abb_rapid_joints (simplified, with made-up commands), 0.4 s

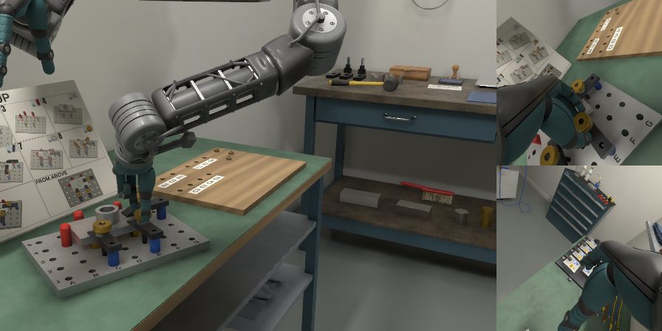R joints 47 7 -38 89 12 -93 37, 635 -47 371, 0 0 -100, 100 0 0, 96, tips 15 -12 123, 21 106 124, 4 106 125, -13 107 122. L joints 48 14 -77 64 89 -80 -102, 418 8 84, 0 1 -100, 81 58 0, 36, tips 15 -21 124, 24 -72 125, 6 -72 125, -10 -40 63. Torso joints 552. Base. Camera 1220 391 471, -92 -21 -32, -22 97 1
T_ROB_R: MoveAbsJ [47.4,7.2,-37.5,89.1,12.0,-92.9,37.1], v10, fine, tool0;
T_ROB_R: g_MoveTo 96.0;
T_ROB_R: Set_thumb [14.9,-12.0,123.1];
T_ROB_R: Set_index [21.1,105.7,124.2];
T_ROB_R: Set_middle [4.0,106.3,125.3];
T_ROB_R: Set_ring [-12.5,106.7,121.6];
T_ROB_L: MoveAbsJ [47.9,13.9,-77.0,64.1,89.5,-79.8,-102.0], v10, fine, tool0;
T_ROB_L: g_MoveTo 35.5;
T_ROB_L: Set_thumb [15.3,-21.4,124.4];
T_ROB_L: Set_index [23.9,-71.9,125.3];
T_ROB_L: Set_middle [6.4,-71.9,124.9];
T_ROB_L: Set_ring [-9.7,-39.9,63.1];
Set_torso [551.5];
Set_base [0.0,0.0,0.0];

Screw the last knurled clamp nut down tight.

T_ROB_R: MoveAbsJ [47.4,7.3,-37.6,89.0,12.0,-92.8,37.0], v10, fine, tool0;
T_ROB_L: MoveAbsJ [40.1,26.1,-73.0,82.3,79.9,-55.9,-62.5], v200, fine, tool0;
T_ROB_L: g_MoveTo 12.4;
T_ROB_L: Set_thumb [15.0,-30.4,123.8];
T_ROB_L: Set_index [23.9,-66.9,125.3];
T_ROB_L: Set_middle [6.4,-66.0,124.8];
T_ROB_L: Set_ring [-9.8,-40.2,66.1];
Set_torso [552.8];
Set_base [-0.1,0.1,0.0];
